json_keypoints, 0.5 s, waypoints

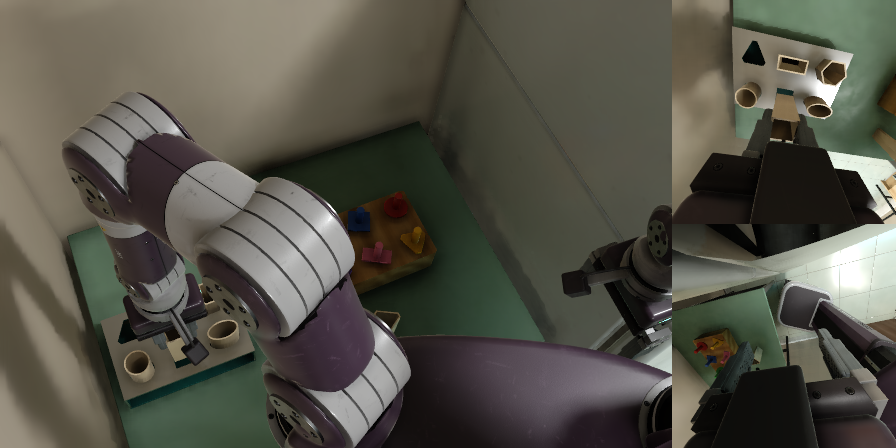R 228 -147 314, 0 0 -100, -91 -42 0, 94. L 217 411 148, 0 0 -100, 47 -88 0, 33. Base. Camera -141 208 1175, 48 -1 -88, 7 -100 5
{"right": {"points": [228.1, -147.1, 433.7, 280.1, -123.3, 313.8, 176.6, -171.0, 313.6]}, "left": {"points": [216.3, 410.5, 268.0, 228.9, 387.6, 147.9, 204.3, 434.3, 148.0]}, "base": [0.0, 0.0, 0.000]}

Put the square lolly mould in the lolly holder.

{"right": {"points": [228.4, -146.5, 433.7, 280.5, -122.7, 313.8, 177.0, -170.4, 313.6]}, "left": {"points": [215.8, 411.0, 235.0, 226.3, 392.2, 115.0, 206.4, 430.8, 115.1]}, "base": [-0.1, -0.1, -0.001]}
